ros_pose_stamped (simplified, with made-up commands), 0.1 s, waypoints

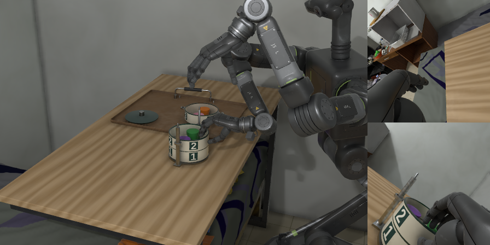R 491 -8 95, 60 -27 -76, 69 -32 66, 23, tips 15 28 125, 21 65 125, 4 65 125, -12 66 121, -27 69 109. L 525 319 423, 0 0 -100, -100 0 0, 96, tips 15 12 123, 21 -106 124, 4 -106 125, -13 -107 122, -28 -104 102. Base. Camera 709 1498 832, -8 -91 -41, -100 9 1
right_pose: {position: {x: 0.4908, y: -0.0077, z: 0.0954}, orientation: {x: 0.789, y: 0.506, z: 0.190, w: 0.293}}
right_gripper: {position: 0.0225}
right_thumb: {thumb_x: 0.0153, thumb_y: 0.0277, thumb_z: 0.1245}
right_index: {index_x: 0.0209, index_y: 0.0655, index_z: 0.1252}
right_middle: {middle_x: 0.0039, middle_y: 0.0651, middle_z: 0.1250}
right_ring: {ring_x: -0.0122, ring_y: 0.0658, ring_z: 0.1215}
right_little: {little_x: -0.0272, little_y: 0.0688, little_z: 0.1090}
left_pose: {position: {x: 0.5249, y: 0.3190, z: 0.4233}, orientation: {x: 0.706, y: -0.708, z: 0.001, w: 0.000}}
left_gripper: {position: 0.0960}
left_thumb: {thumb_x: 0.0150, thumb_y: 0.0120, thumb_z: 0.1231}
left_index: {index_x: 0.0211, index_y: -0.1057, index_z: 0.1242}
left_middle: {middle_x: 0.0040, middle_y: -0.1062, middle_z: 0.1253}
left_ring: {ring_x: -0.0125, ring_y: -0.1069, ring_z: 0.1215}
left_little: {little_x: -0.0281, little_y: -0.1044, little_z: 0.1022}
base: {forward: 0.0000, left: 0.0000, turn_left: 0.000}

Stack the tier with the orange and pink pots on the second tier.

right_pose: {position: {x: 0.4917, y: -0.0151, z: 0.1545}, orientation: {x: 0.789, y: 0.506, z: 0.190, w: 0.293}}
right_gripper: {position: 0.0229}
right_thumb: {thumb_x: 0.0153, thumb_y: 0.0278, thumb_z: 0.1245}
right_index: {index_x: 0.0209, index_y: 0.0649, index_z: 0.1252}
right_middle: {middle_x: 0.0039, middle_y: 0.0648, middle_z: 0.1250}
right_ring: {ring_x: -0.0122, ring_y: 0.0655, ring_z: 0.1219}
right_little: {little_x: -0.0272, little_y: 0.0685, little_z: 0.1089}
left_pose: {position: {x: 0.5248, y: 0.3194, z: 0.4234}, orientation: {x: 0.707, y: -0.707, z: 0.000, w: 0.001}}
base: {forward: -0.0001, left: 0.0002, turn_left: 0.000}
